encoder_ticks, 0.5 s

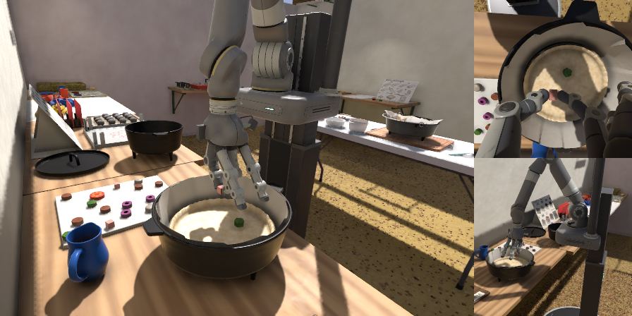R joints -16 26 8 132 -11 25 -60, 416 164 149, 0 3 -100, 15 99 3, 14, tips 0 -19 176, 30 118 162, 0 18 178, -30 118 162. Torso joints 836. Base. Camera 810 601 439, -66 -66 -35, -72 70 5
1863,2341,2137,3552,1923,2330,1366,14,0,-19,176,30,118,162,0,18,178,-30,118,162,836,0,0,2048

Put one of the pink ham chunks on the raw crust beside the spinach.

1837,2472,2107,3534,1926,2201,1418,0,0,-18,175,30,119,162,0,16,177,-30,118,162,836,0,0,2048
